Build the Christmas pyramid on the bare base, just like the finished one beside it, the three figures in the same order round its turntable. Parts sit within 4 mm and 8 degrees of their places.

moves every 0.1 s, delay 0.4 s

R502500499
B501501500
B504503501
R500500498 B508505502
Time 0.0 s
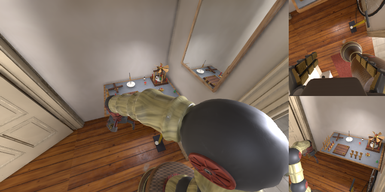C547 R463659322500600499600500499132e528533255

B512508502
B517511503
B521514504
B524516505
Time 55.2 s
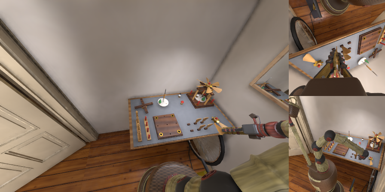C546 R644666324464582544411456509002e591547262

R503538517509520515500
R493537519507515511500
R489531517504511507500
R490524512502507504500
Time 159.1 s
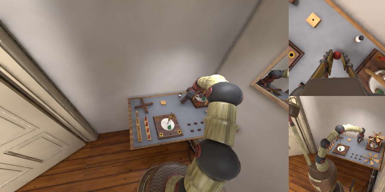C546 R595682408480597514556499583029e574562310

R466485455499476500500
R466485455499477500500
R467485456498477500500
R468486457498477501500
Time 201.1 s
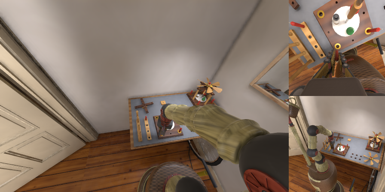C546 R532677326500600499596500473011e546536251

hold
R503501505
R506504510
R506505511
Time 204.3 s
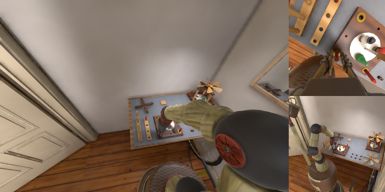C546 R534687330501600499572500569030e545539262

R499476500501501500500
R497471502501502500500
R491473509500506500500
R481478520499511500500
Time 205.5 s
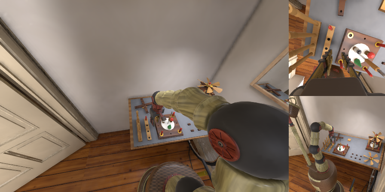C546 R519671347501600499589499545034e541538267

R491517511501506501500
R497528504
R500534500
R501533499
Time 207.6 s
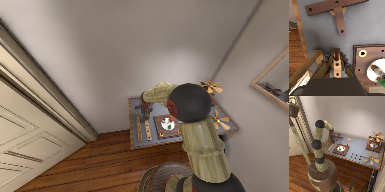C546 R504690364501600499599499516017e530550291

R501497499
R501492499
R501486499
R501482499
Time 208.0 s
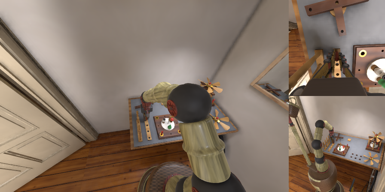C546 R504690364501600499599499516012e530550291

R502481499500501501500
R509478499500505501500
R518476498500509500500
R530478497500515500500
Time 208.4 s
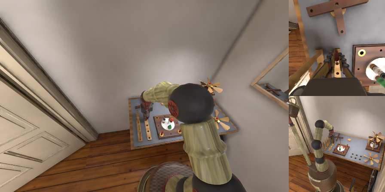C546 R504687364501600499599499516011e531548290

R539483496500520500500
R540489496500520499500
R534496497500518499500
R524504498500513499500
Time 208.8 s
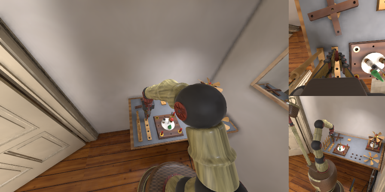C546 R509677364500600500600500506011e536544283

R517511498500509499500
R509512498
R504510499500501500500
R501505499
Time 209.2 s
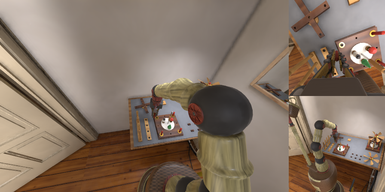C546 R524674363500600500597500478011e540542281

hold
hold
hold
R503500505
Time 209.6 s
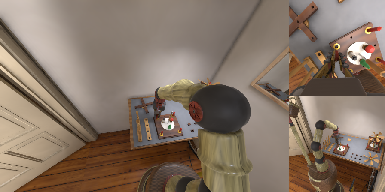C546 R527680363500600499596500472011e541543283

R504502511
R504503511
R504503508
R503502503
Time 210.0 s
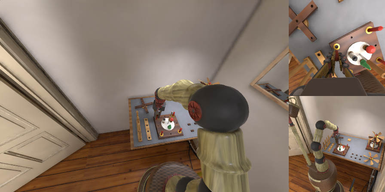C546 R527680363500600500596500473011e541544284

R501501499501499500500
R501501499501490500500
R501501499500480500500
R501501499500472500500
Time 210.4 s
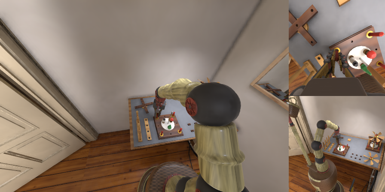C546 R528682367500600499596500473011e541545287

R501501500500468500500
R501500499500468500500
R501500499500468500500
R501500499500468500500
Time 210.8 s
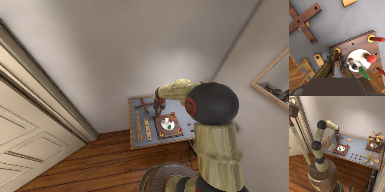C546 R528683367500600500600500492011e541546288

R501501499500470500500
R501503499500476500500
R501505498500483500500
R501506499500490500500
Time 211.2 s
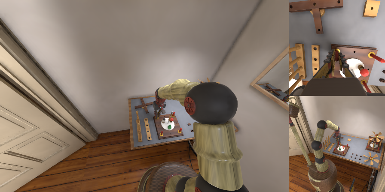C546 R528684367500600500594500534011e541546288

R501505499500495500500
hold
hold
hold
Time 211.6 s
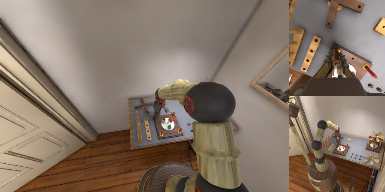C546 R528686368500600500574500567011e540547290

R501499499500500500523
hold
hold
hold
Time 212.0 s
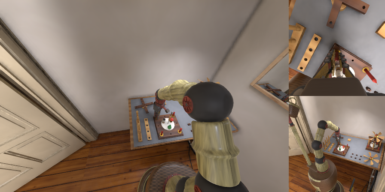C546 R528687368500600499572500569011e540547290

hold
hold
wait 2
R500497499
R500490499
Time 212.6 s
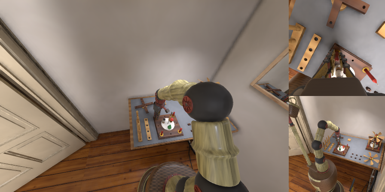C546 R528687367500600499572500569018e540547290

R501481499
R502470497
R501464495500502500500
R496465489500506500500
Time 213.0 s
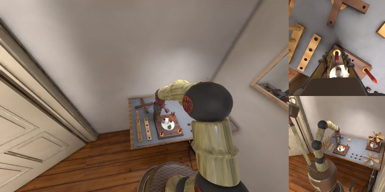C546 R528687367500600499572500569034e540547290

R490469482500508500500
R482471474500510500500
R475473468500512500500
R471475464499513500500
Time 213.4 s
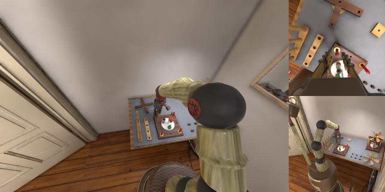C546 R528676367500600500573500568034e541543284

R470476463499513501500
R470476463499513501500
R470477463499513501500
R470478463499513501500
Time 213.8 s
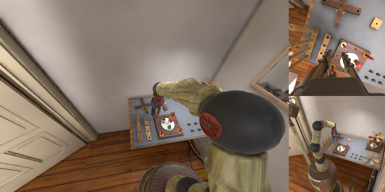C546 R521664357501600501583499556034e541538270

R470479463499513501500
R473481466499511501500
R477485470499510501500
R481490476499508501500
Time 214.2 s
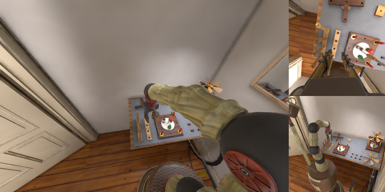C546 R508654341501600500592499539034e543534256

R484497481499507501500
R490508487499505501500
R495519492
R498529496
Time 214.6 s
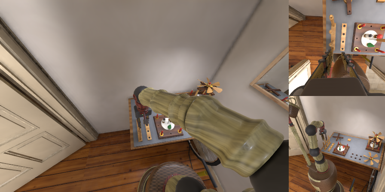C546 R496647328501600501597499523034e546533247

R500536498
R501540498
R501539498
R501534499
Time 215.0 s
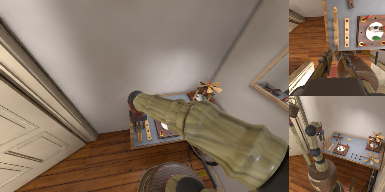C546 R491650322501600500599499516034e546533246

R502527499
R502519498
R501511499
R501504499
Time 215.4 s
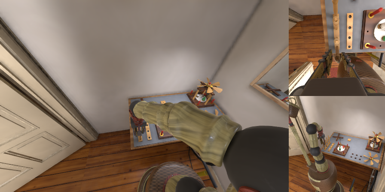C546 R491667321501600499599500516034e541535254

hold
hold
hold
hold
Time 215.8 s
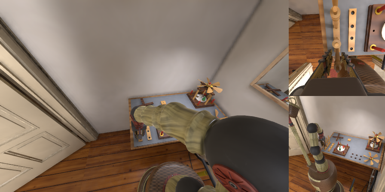C546 R491677321500600499599500516034e537537258

R501499499500501500466
hold
R501498499500500500500
hold
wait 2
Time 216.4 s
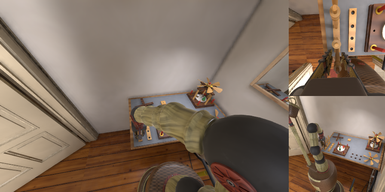C546 R491677321500600500599500515034e537537259

hold
hold
hold
hold
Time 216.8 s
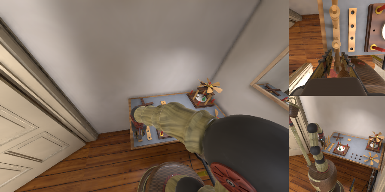C546 R491677321500600500599500515034e537537258

hold
hold
hold
hold
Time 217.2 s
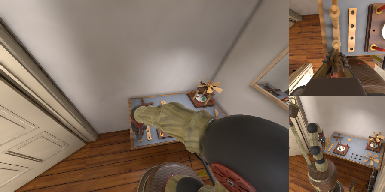C546 R491677321500600500599500515016e537537258

R500495499
R500490499
R501484499
R501481498
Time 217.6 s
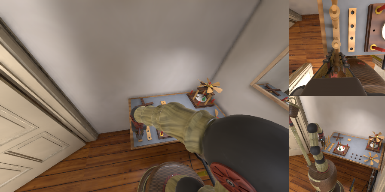C546 R491677321501600500599500515015e537537258

R507478500
R516474502500502500500
R528471505500504500500
R538471507500505499500
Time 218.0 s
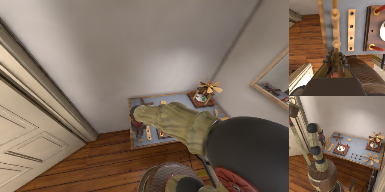C546 R491674321501600500599499515015e538537257

R545473509500506499500
R548475510500507499500
R549476510500507499500
R549478509500507498500
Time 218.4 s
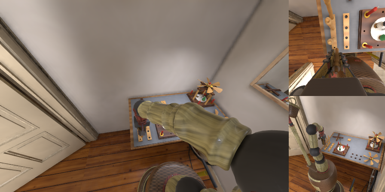C546 R499662323499600500599501512015e546534247

R550482510500507498500
R552487510500507498500
R554493511500507498500
R554499511500507498500
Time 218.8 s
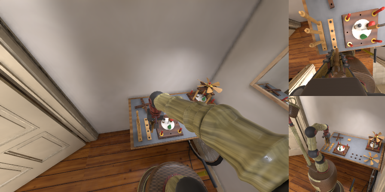C546 R519652328498600500600502502015e549533239

R553504513500507498500
R551508516501507498500
R546512522501507498500
R540517528500507499500
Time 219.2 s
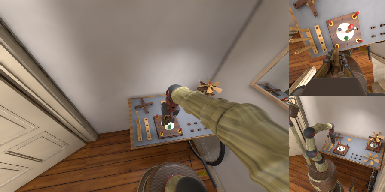C546 R538647332499600499600501493015e548533238

R533521532500507499500
R526524532501506499500
R518524526501504499500
R512524518501503499500
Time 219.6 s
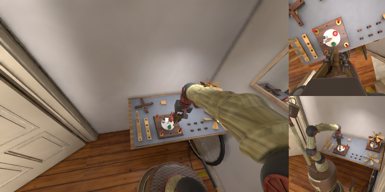C546 R558651339499600500598501482015e548533248

R506521510
R502515503
R500508500
R500503499
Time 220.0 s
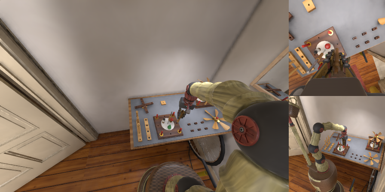C546 R569661352499600499596500474015e552536265

hold
hold
R500504499
R499508499500499500500
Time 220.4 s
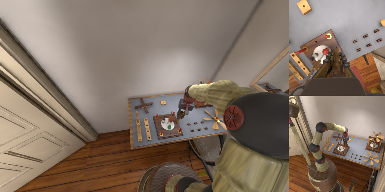C546 R571668355500600500596500472015e553538271

R499507499500490500500
R500503499500479500500
R501501499500472500500
R501501499500469500500
